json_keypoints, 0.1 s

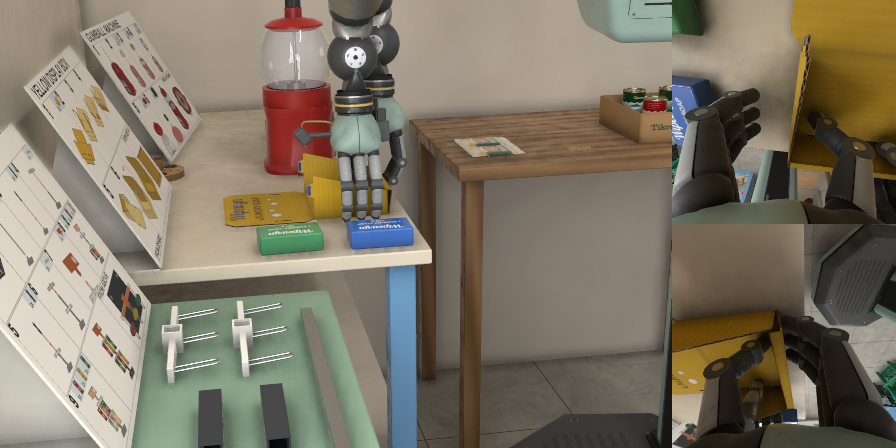R 461 -49 23, 1 7 -100, -99 -13 -2, 12, tips 0 -23 144, 23 5 145, 0 6 145, -23 6 146. L 493 90 22, -1 8 -100, 17 -98 -8, 55, tips 0 37 145, 23 -36 146, 0 -36 147, -23 -36 146. Base. Camera 456 1525 460, 5 -95 -31, -100 -4 -3
{"right": {"points": [459.7, -57.9, 142.2, 476.7, -46.9, 22.9, 445.5, -51.1, 22.2], "thumb": [0.0, -23.5, 144.1], "index": [23.0, 4.8, 145.1], "middle": [0.0, 5.7, 145.4], "ring": [-23.0, 6.5, 146.2]}, "left": {"points": [494.5, 80.3, 142.0, 499.5, 53.0, 19.3, 487.0, 127.2, 25.5], "thumb": [0.0, 37.2, 144.8], "index": [23.0, -35.5, 146.5], "middle": [0.0, -35.9, 146.5], "ring": [-23.0, -35.6, 146.3]}, "base": [0.0, 0.0, 0.000]}

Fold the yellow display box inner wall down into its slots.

{"right": {"points": [457.0, -57.6, 143.3, 470.8, -47.7, 24.1, 451.0, -50.4, 23.2], "thumb": [0.0, -11.9, 139.7], "index": [23.0, -1.3, 142.8], "middle": [0.0, 0.4, 142.8], "ring": [-23.0, -2.8, 142.7]}, "left": {"points": [494.1, 79.1, 138.3, 498.9, 51.2, 15.1, 485.7, 129.3, 22.6], "thumb": [0.0, 41.1, 145.8], "index": [23.0, -35.9, 146.5], "middle": [0.0, -36.2, 146.5], "ring": [-23.0, -36.0, 146.3]}, "base": [0.0, -0.2, 0.000]}
